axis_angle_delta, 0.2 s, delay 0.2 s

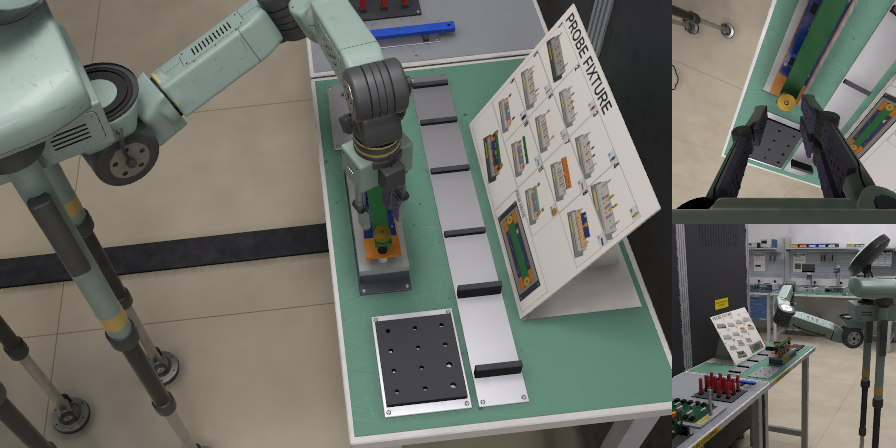R 531 -321 974, 0 -1 -100, 100 5 0, 37. Camera 201 -952 1918, 23 55 -81, 89 -45 -6

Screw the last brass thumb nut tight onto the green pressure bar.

position: -1.9 0.7 4.1; rotation: 0.02 -0.01 1.00 15.0; gripper: 7.0
